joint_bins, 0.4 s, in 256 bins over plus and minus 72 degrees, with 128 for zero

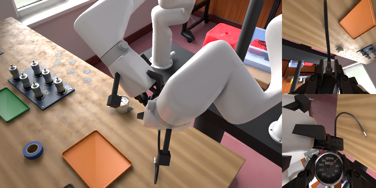R joints 60 23 -45 89 67 82 -7, 535 64 271, -18 74 -65, 6 -65 -76, 58. L joints 2 22 14 80 24 89 54, 557 98 238, -29 -42 -86, 68 -73 12, 27. Camera 881 355 730, -51 -52 -69, -71 70 0

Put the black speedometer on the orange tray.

128 128 128 128 128 128 128 141 128 128 128 128 128 128 128 0
